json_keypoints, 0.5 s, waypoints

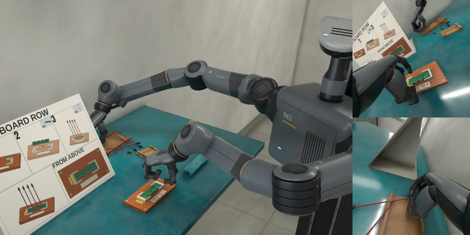R 562 -573 17, -6 24 -97, 97 26 1, 0, tips 17 38 108, 24 52 110, 6 44 75, -13 41 67. L 476 -212 66, 3 -3 -100, -66 75 -4, 21, tips 17 -20 107, 26 -72 109, 6 -44 74, -13 -40 66. Camera 935 705 764, -44 -79 -42, -89 46 5
{"right": {"points": [569.1, -601.3, 132.9, 552.6, -575.5, 16.4, 572.0, -570.3, 16.6], "thumb": [17.3, 37.5, 107.8], "index": [24.4, 52.5, 109.9], "middle": [5.6, 43.5, 74.8], "ring": [-13.1, 40.5, 66.7]}, "left": {"points": [473.3, -208.6, 185.6, 462.9, -196.6, 64.9, 490.0, -227.3, 66.4], "thumb": [16.9, -20.4, 107.5], "index": [26.2, -71.9, 109.2], "middle": [5.6, -43.8, 74.5], "ring": [-13.1, -40.0, 66.4]}}

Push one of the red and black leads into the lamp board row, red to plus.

{"right": {"points": [569.1, -600.8, 145.0, 552.9, -575.2, 28.4, 572.2, -570.1, 28.6], "thumb": [18.2, 40.6, 106.0], "index": [24.5, 47.8, 107.0], "middle": [5.6, 43.6, 69.5], "ring": [-13.2, 40.6, 61.9]}, "left": {"points": [472.7, -208.2, 185.3, 462.2, -196.0, 64.6, 489.5, -227.0, 66.2], "thumb": [17.6, -19.6, 107.9], "index": [26.5, -71.9, 109.2], "middle": [5.6, -43.6, 74.2], "ring": [-13.1, -40.0, 66.5]}}
